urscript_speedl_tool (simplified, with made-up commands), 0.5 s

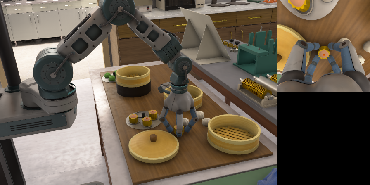R 124 562 877, 0 100 0, 100 0 -9, 43, tips 0 -31 158, 31 0 158, 0 31 157, -31 0 157. Base. Camera 1306, -2 42 91, 100 5 0

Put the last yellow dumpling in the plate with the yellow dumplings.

speedl(in_tool([0.000, 0.000, 0.000, 0.00, 0.00, 0.00]), a=5)
rq_move(230)
set_thumb([0.000, 0.029, 0.000])
set_index([-0.030, 0.000, 0.000])
set_middle([0.000, -0.027, 0.000])
set_ring([0.028, 0.000, 0.000])
set_base([0.000, 0.000, 0.000])
